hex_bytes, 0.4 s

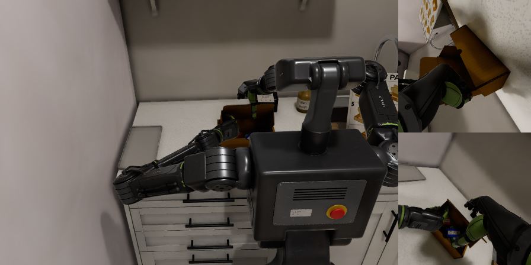R 152 606 1052, -8 97 22, -35 -24 91, 95, tips 15 -8 124, 21 102 125, 4 102 126, -13 102 122, -27 99 105. L 77 732 1113, -12 20 97, -99 -2 -12, 0, tips 16 -27 124, 20 -40 122, 4 -42 123, -12 -47 122, -28 -49 109. Base. Camera 1744, -2 56 82, 100 4 0

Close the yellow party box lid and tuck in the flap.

8017D584E800800800047800800800800800800800800800800800800800800800800800800800800800FFF8008008008017F280F800800800800800800800800800800800800
